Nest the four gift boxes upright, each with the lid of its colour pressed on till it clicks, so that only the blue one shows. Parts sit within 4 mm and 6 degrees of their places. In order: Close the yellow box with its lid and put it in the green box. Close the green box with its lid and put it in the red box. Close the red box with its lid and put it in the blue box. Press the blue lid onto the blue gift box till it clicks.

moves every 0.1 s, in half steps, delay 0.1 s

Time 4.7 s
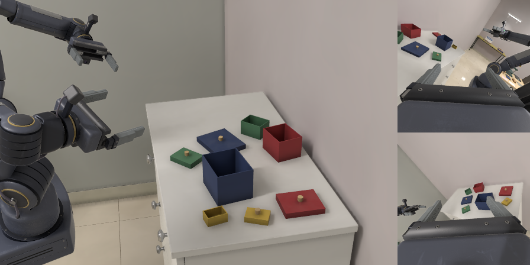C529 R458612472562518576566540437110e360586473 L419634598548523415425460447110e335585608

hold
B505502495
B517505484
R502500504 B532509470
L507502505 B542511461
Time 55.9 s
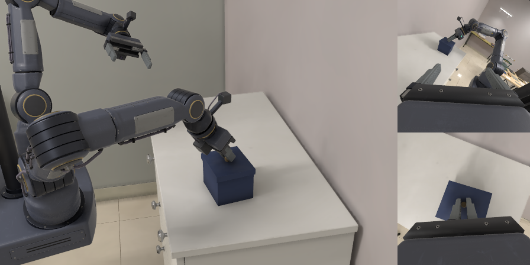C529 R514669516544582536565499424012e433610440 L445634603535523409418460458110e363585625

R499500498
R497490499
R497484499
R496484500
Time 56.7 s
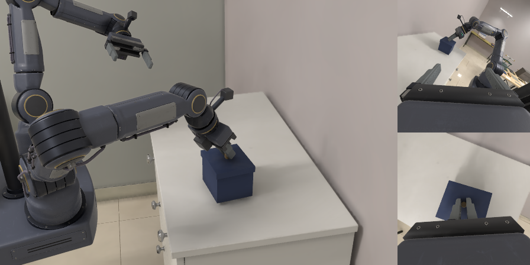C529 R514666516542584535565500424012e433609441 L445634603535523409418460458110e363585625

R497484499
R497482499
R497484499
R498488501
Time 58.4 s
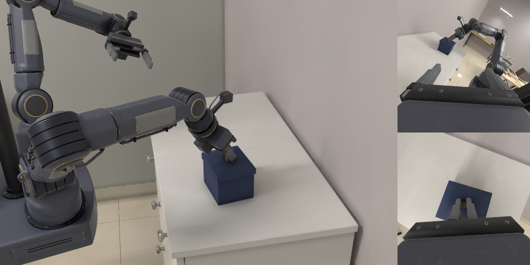C529 R514669516544582536565499424012e433610440 L445634603535523409418460458110e363585625

R497536499
R497546499
R497548499
R503500501500500500500
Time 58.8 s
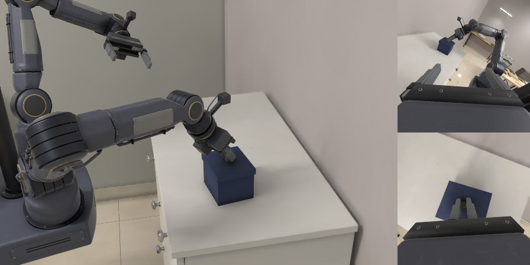C529 R514669516546581538565498424012e433610440 L444634603535523409418461458110e363584625

hold
hold
R498502501
hold
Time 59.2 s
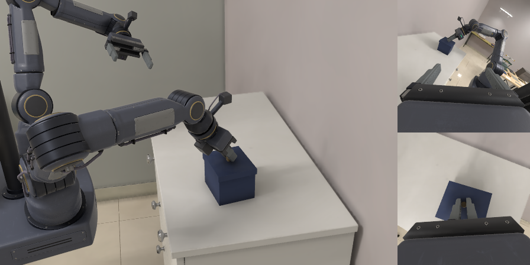C529 R515668516546581538565498424012e433610440 L445634603535523409418460458110e363585625

hold
R498500501499500503500
R498502501499500503514
hold
hold
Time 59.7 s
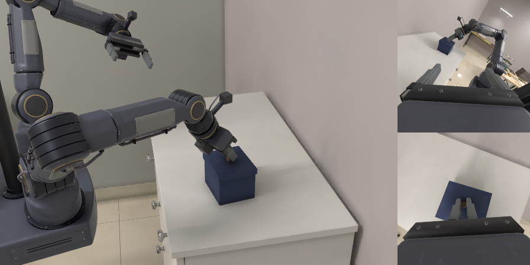C529 R515668516545581537565499424012e433610440 L445634603535523409418460458110e363585625

hold
R497492499
R493462495
R489432492
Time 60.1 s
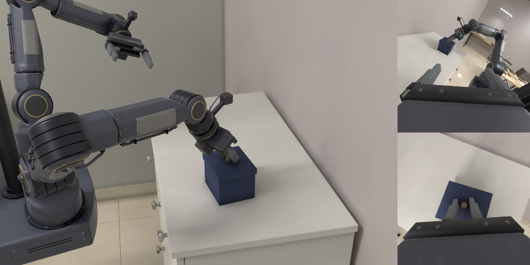C529 R515668516544581537565499424026e432610440 L445634603535523409418460458110e363585625

R481412485
R473404478
R467412472
R469430475
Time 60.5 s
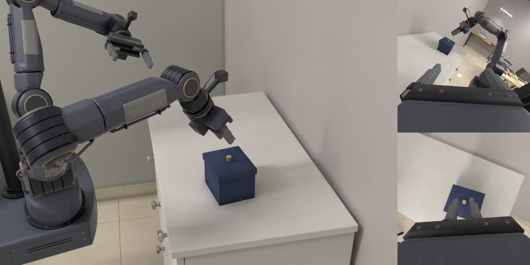C529 R511648512545581537565499424026e424607439 L445634603535523409418460458110e363585625

R479458486
hold
R497498499
hold
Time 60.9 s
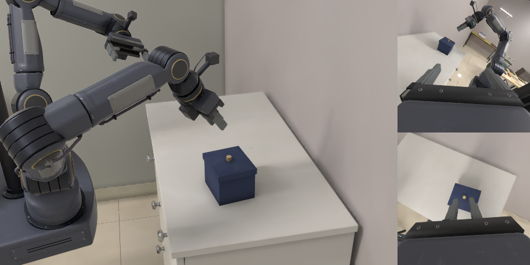C529 R507641510545581537565499424026e422607438 L445634603535523409418460458110e363585625

hold
hold
hold
hold
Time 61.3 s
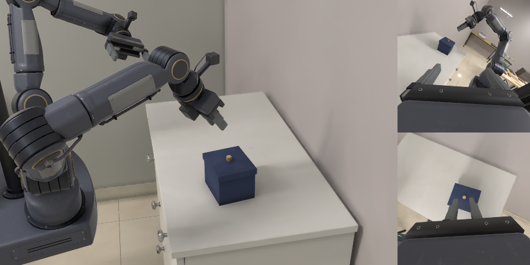C529 R508641509545581537565499424026e422607438 L445634603535523409418460458110e363585625

hold
hold
hold
hold
